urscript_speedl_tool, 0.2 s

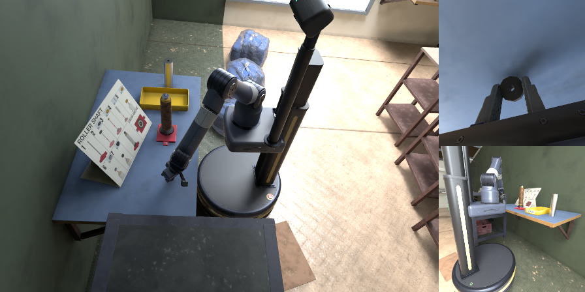R -93 1190 777, -21 96 21, -69 1 -73, 32. Base. Camera 1938, 9 77 64, 99 -11 0

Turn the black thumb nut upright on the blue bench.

speedl(in_tool([0.001, -0.002, 0.004, -0.02, 0.73, 0.02]), a=5)
rq_move(254)
set_base([0.000, 0.000, 0.00])
